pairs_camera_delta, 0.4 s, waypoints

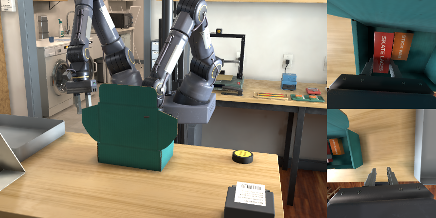R -314 8 1432, 8 99 11, -96 5 29, 30. L -35 138 1329, -1 96 28, -96 -9 27, 44. Base. Camera 549, 1 -96 -28

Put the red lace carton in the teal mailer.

R: position x=+1 y=-1 z=+1 | L: position x=+0 y=+25 z=+5 rotation rx=-0.2 ry=-0.1 rz=+0.4 grip=+7 | base forward=+0 left=+0 turn_left=+0.0
